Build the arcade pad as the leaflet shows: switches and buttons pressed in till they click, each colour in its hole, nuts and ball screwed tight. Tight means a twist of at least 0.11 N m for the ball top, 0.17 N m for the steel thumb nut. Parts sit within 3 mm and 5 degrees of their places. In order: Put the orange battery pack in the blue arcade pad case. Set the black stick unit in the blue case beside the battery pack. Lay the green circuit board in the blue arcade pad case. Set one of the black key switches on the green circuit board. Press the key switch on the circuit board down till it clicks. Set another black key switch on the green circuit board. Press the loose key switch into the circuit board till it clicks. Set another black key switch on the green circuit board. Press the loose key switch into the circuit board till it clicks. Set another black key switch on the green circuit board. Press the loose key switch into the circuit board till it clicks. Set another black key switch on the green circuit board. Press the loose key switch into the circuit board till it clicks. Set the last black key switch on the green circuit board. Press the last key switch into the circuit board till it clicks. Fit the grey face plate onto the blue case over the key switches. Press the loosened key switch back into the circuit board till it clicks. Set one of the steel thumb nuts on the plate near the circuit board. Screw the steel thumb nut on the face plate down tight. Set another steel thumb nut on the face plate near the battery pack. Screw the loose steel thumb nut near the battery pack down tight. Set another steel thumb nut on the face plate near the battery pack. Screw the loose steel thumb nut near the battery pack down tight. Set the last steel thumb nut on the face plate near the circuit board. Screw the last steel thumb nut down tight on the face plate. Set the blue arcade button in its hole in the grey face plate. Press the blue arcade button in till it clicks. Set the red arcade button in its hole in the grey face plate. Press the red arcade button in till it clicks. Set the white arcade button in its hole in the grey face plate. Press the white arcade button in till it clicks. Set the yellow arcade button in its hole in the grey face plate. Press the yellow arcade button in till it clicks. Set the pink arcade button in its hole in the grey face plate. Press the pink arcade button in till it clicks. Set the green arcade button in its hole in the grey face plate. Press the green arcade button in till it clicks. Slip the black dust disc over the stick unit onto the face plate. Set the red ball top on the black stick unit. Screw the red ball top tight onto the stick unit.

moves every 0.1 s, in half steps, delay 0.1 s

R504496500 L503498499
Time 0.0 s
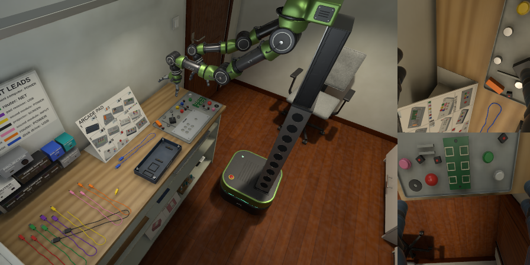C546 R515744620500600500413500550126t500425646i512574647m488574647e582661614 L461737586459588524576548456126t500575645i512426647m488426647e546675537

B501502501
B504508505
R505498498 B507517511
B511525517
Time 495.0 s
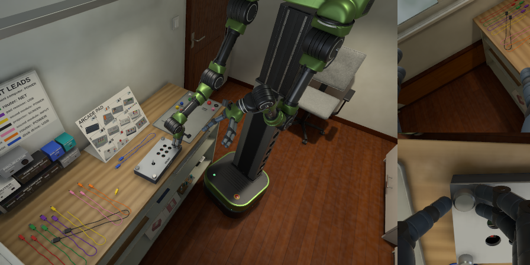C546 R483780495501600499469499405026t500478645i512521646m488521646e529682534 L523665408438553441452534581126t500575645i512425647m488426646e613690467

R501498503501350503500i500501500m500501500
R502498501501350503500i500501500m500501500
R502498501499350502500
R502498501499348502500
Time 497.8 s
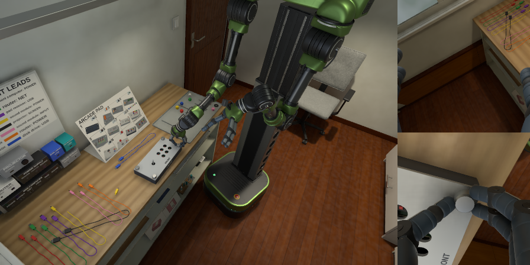C546 R483780495502600499598498479015t500483644i512515646m488516645e551692556 L523665408438553441452534581126t500575645i512425647m488426646e613690467

R502498501504662502500
R502498501504660502500
R502498501503660499500
R502496501503660499500
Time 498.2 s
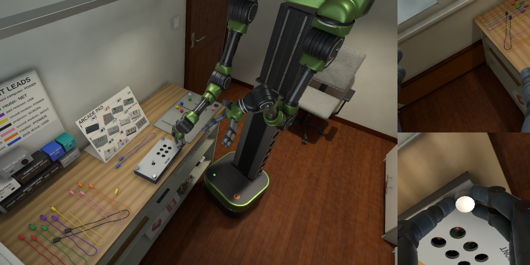C546 R483780495500600499547499412015t500483644i512515646m488516645e541688543 L523665408438553441452534581126t500575645i512425647m488426646e613690467

R502496501502662496500
R502496501502662496500
R502496501502662496500
R500496500501660498500
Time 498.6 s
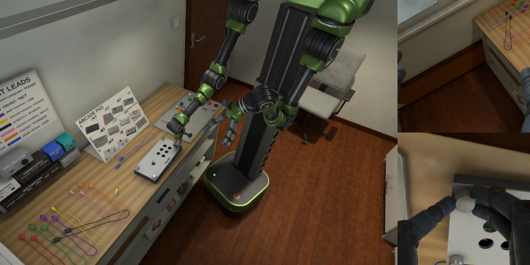C546 R483780495499600499463499407015t500483644i512515646m488516645e530683535 L523665408438553441452534581126t500575645i512425647m488426646e613690467

R500496500501660498500
R500496500499660497500
R500496500497662496500
R500498500496662498500
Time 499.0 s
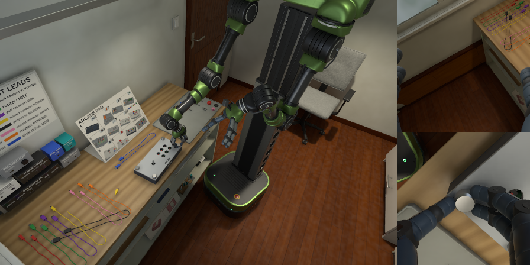C546 R483780495499600501405499467016t500483644i512515646m488516645e525682536 L523665408438553441452534581126t500575645i512425647m488426646e613690467

R500498500498662499500
R500496500498660499500
R500496500496624498500
R499496502496576498500
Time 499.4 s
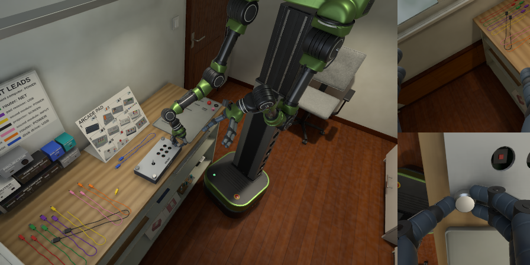C546 R483780494499600502414499550015t500483644i512515646m488515645e532687546 L523665408438553442452534581126t500575645i512425647m488426646e613690467

hold
hold
hold
R501496503497502501500 L503498504
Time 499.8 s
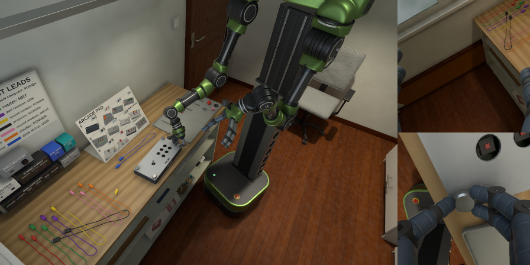C546 R483780494501600501427500568015t500483644i512515646m488515645e536689550 L523665408438553442452534581126t500575645i512425647m488426646e613690467

hold
hold
R499496502500510500500
R499496502500524500500t500517493i500487495m500489496
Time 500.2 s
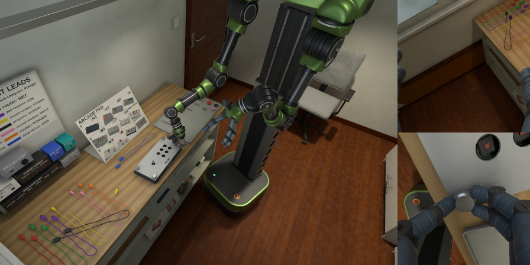C546 R483780494500600500428500569015t500483644i512515646m488515645e536689551 L523665408438553442452534581126t500575645i512425647m488426646e613690467

R499496502500550500500t500518492
R499496502499576502500t500519492i500486495m500488496
R501496503497594501500
R501498503497604501500
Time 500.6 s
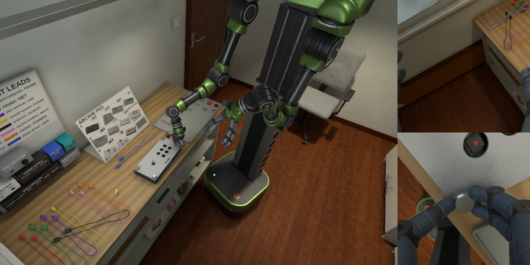C546 R483780494501600501449499586015t500483644i512514646m488515645e539690553 L523665408438553442452534581126t500575645i512425647m488426646e613690467

R501498503497608501500
R501498503499604502500i500488495m500487495
R504498502497576501500
R506498501497544501500i500492496m500485494
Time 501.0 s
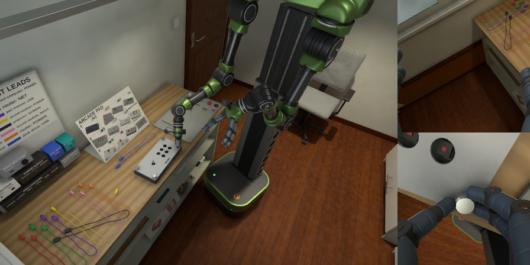C546 R482780494500600501502499600014t500483644i512511645m488517646e547692558 L523665408438553441452534581126t500575645i512425647m488426646e613690467

R508498502497520501500
Ri500494497m500482493
hold
hold
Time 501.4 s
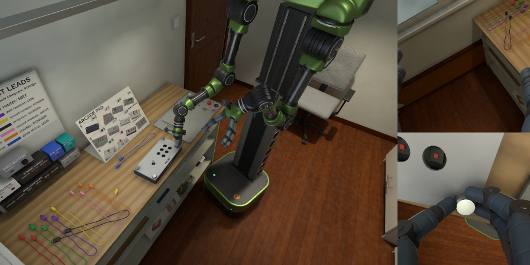C546 R482780494500600500515500599013t500484644i512510644m488518646e550692559 L522665409438553441452534581126t500575645i512425647m488426646e613690467

R508496502t500514494i500496498m500486495
Rt500505498i500499499m500495498
R508494502t500499500i500501500m500501500
R507490503t500498500i500502500m500502500
R506476505500502500500t500498500i500502500m500503500
R501462512500506500500
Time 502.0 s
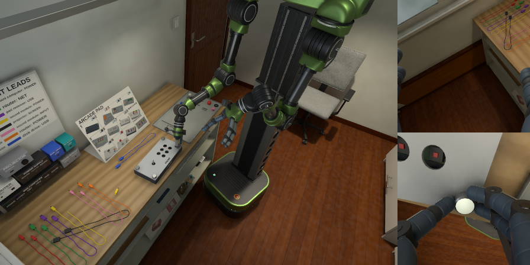C546 R483780494500600500515500599017t500481645i512512645m488519646e551692560 L523665409438553441452534581126t500575645i512425647m488426646e613690467

R489460541500520500500m500501500
R474466574500536500500i500505501m500499500
R462482608500550500500t500499500i500507501m500499500
R456494630500560500500t500498500
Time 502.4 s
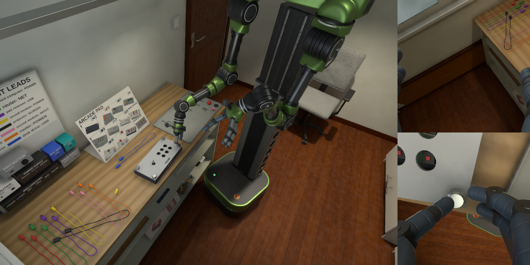C546 R482774499500600500523500597020t500480644i512513645m488521646e554693562 L523665408438553442452534581126t500575645i512425647m488426646e613690467

R457502641502564501500t500498501i500505501
R464506647502566501500
R469508649502564501500
R477508651502562501500
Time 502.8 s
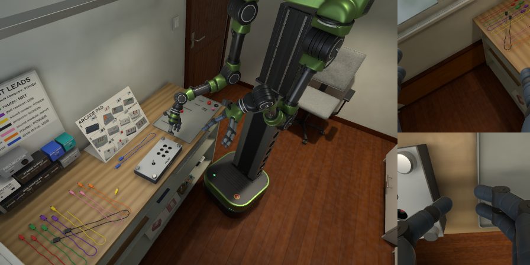C546 R474774520501600499554500584025t500478645i512520646m488520646e560693566 L523665409438553442452534581126t500575645i512425647m488426646e613690467

R484508652502560501500
R490506652502558501500
R498506654502556501500
R504506655502556501500
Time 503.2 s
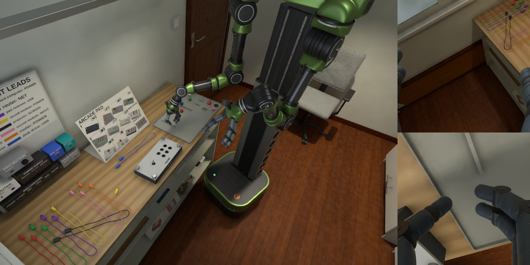C546 R471775543501600499578500562025t500478645i512521646m488520646e566693567 L523665408438553442452534581126t500575645i512425647m488426646e613690467

R509506653504556502500
R517508652504556500500
R524508651503558499500
R530508651503560499500
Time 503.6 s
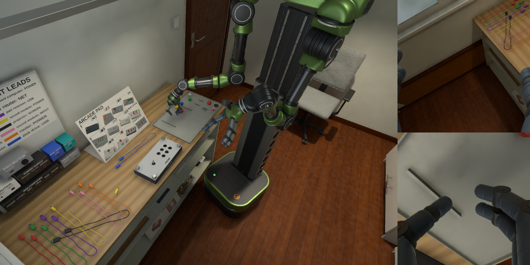C546 R471776567500600499593500536025t500478645i512521646m488520646e569692564 L523665409438553442452534581126t500575645i512425647m488426646e613690467

R537508650502560501500
R543508647503560499500
R546506637503556499500
R543506624503552499500
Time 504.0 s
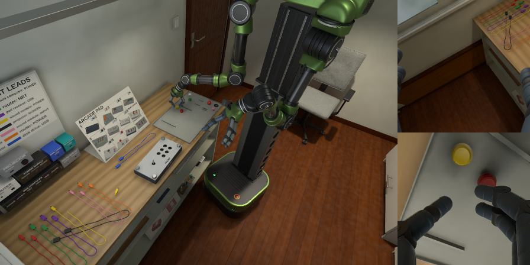C546 R476778591500600498600500504025t500478645i512521646m488520646e569692562 L523665409438553442452534581126t500575645i512425647m488426646e613690467

R536504601503544499500
R528504577503532499500
R519502549503520499500
hold
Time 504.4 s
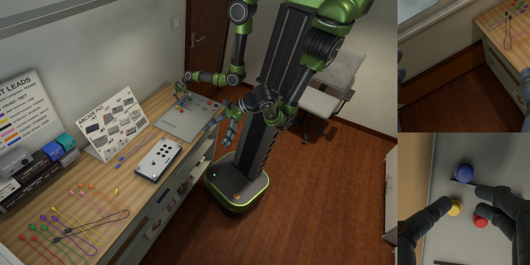C546 R482779608500600499598499478025t500478645i512521646m488520646e567692561 L523665409438553441452534581126t500575645i512425647m488426646e613690467

hold
hold
hold
hold
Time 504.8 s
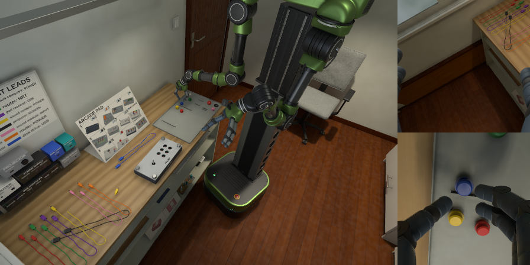C546 R483779611501600499597499474025t500478645i512521646m488520646e566693561 L523665409438553441452534581126t500575645i512425647m488426646e613690467

R501518503t500499500i500501500m500502500
R501538503
R501552503
R502552501t500499500
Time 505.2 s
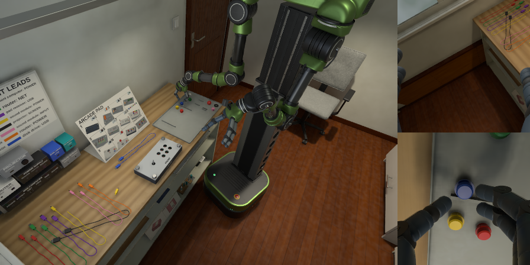C546 R483782611501600500597499474027t500478645i512521646m488522646e565693561 L523665409438553441452534581126t500575645i512425647m488426646e613690467

R502536501
hold
hold
hold
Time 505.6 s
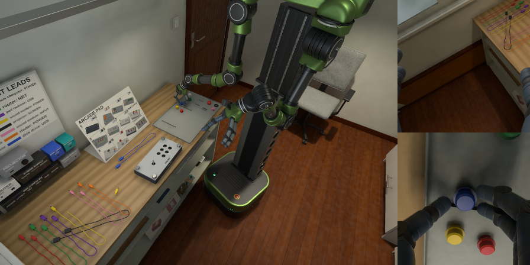C546 R483788611501600499597499474028t500477646i512521646m488522646e563693563 L523665409438553441452534581126t500575645i512425647m488426646e613690467

hold
Rt500504500i500497500m500497500
Rt500505500i500496500m500496500
Rt500505500i500496500m500496500
Rt500505500i500496500m500496500
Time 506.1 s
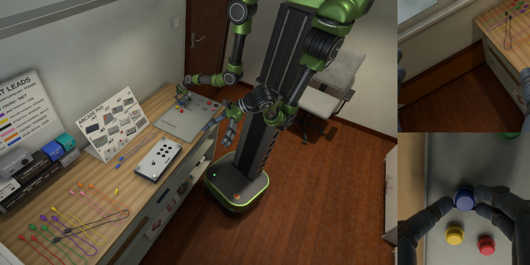C546 R483788611501600500597499474022t500480646i512519646m488520646e563693563 L523665409438553441452534581126t500575645i512425647m488426646e613690467

Rt500505500i500496500m500496500
Rt500505500i500496500m500496500
Rt500501500i500499500m500500501
Rt500505498i500497499m500497499
Rt500509496i500494498m500494498
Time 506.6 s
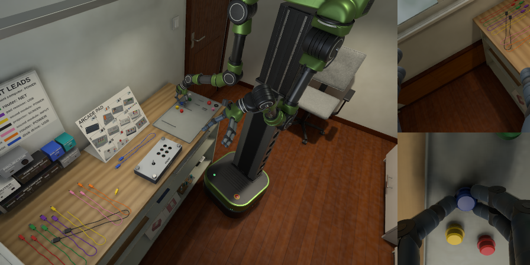C546 R483788611501600500597499474016t500484646i512516647m488517647e563693563 L523665409438553441452534581126t500575645i512425647m488426646e613690467

Rt500511495i500492497m500491497
R500496500m500492497
R501478498i500491497m500491497
R498458490502498501500
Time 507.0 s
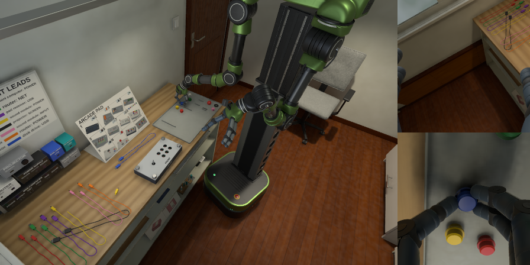C546 R483788611501600500597499474014t500486645i512516647m488517647e563693563 L523665409438553441452534581126t500575645i512425647m488426646e613690467

R495450455500488500500
R489456415500476500500t500509497
R482470379499466502500
R477480356500460500500
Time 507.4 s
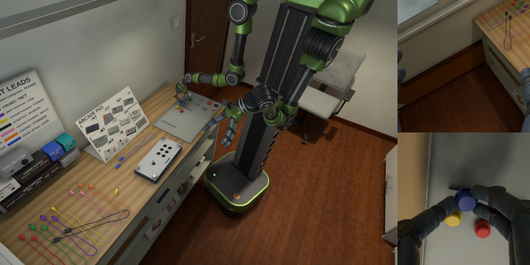C546 R482782606500600500598500479014t500486645i512516647m488517647e567692561 L523665409438553441452534581126t500575645i512425647m488426646e613690467

R475486347499458502500
R475488342497456501500
R476490340497454501500
R475492338497454501500
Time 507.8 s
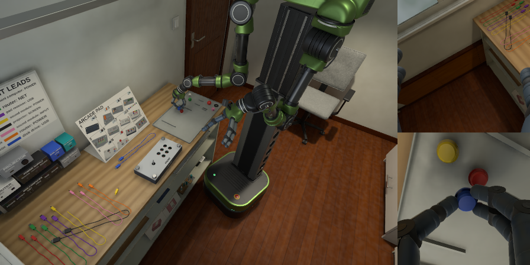C546 R478779583500600501600500501013t500486645i512516647m488517647e573692562 L523665408438553441452534581126t500575645i512425647m488426646e613690467

R474490340497452501500
R475490338497452501500
R475490338497452501500
R475490338498452499500
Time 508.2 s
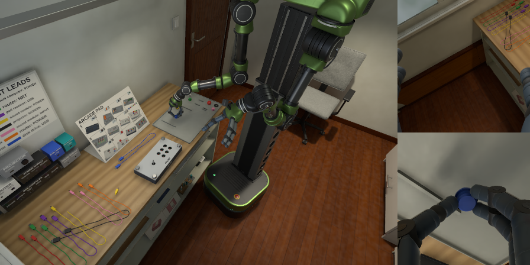C546 R474778558500600501596500526013t500486645i512516647m488517647e572692566 L523665409438553441452534581126t500575645i512425647m488426646e613690467

R473490337496454498500
R473490337496456498500
R475490338496458500500
R475490338497460501500
